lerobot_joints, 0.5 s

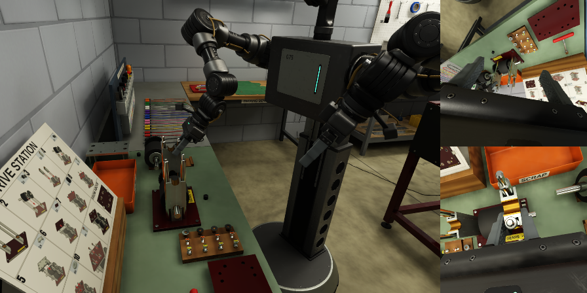R joints 109 -2 -132 106 -67 -23 38, 584 -126 960, 58 -22 -79, -35 -94 0, 26. L joints 122 69 -103 123 -69 23 85, 453 332 1123, 19 -43 -88, 92 40 0, 100. Torso joints 764. Camera 951 666 1394, -52 -74 -43, -83 56 4
{"right_j1.pos": 109.2, "right_j2.pos": -1.6, "right_j3.pos": -131.9, "right_j4.pos": 106.3, "right_j5.pos": -67.1, "right_j6.pos": -23.4, "right_j7.pos": 37.7, "right_grip.pos": 24, "left_j1.pos": 122.0, "left_j2.pos": 69.1, "left_j3.pos": -103.4, "left_j4.pos": 122.5, "left_j5.pos": -68.9, "left_j6.pos": 23.2, "left_j7.pos": 84.7, "left_grip.pos": 91, "t1.pos": 764.0}

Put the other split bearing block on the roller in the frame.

{"right_j1.pos": 101.8, "right_j2.pos": -1.6, "right_j3.pos": -132.1, "right_j4.pos": 102.3, "right_j5.pos": -67.9, "right_j6.pos": -28.9, "right_j7.pos": 36.4, "right_grip.pos": 13, "left_j1.pos": 122.0, "left_j2.pos": 69.2, "left_j3.pos": -103.4, "left_j4.pos": 122.6, "left_j5.pos": -68.9, "left_j6.pos": 23.2, "left_j7.pos": 84.7, "left_grip.pos": 91, "t1.pos": 764.1}
